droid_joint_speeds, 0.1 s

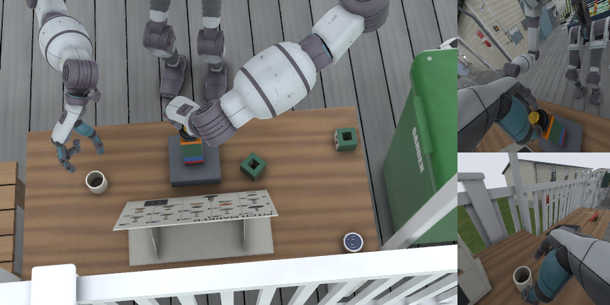R joints 37 26 -25 117 -2 -76 92, 721 -160 107, 43 41 -80, 69 -73 -1, 48, tips 22 11 154, 21 105 154, 9 54 93. L joints 124 47 -107 97 131 -70 -80, 654 148 283, -1 3 -100, 48 88 2, 36, tips 21 -30 153, 34 -86 155, 9 -86 154. Torso joints 463. Camera 1290 356 1804, -35 -6 -93, -14 99 -1

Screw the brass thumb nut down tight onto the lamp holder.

[0.02, 0.00, 0.00, 0.00, 0.01, -0.01, -0.01, 0.59, 0.000, 0.000, 0.000, 0.000, 0.000, 0.000, 0.000, 0.000, 0.000, 0.31, 0.32, -0.32, 0.54, -0.60, 1.10, 1.79, 0.70, 0.000, 0.000, 0.000, 0.000, 0.000, 0.000, 0.000, 0.000, 0.000, -0.006]
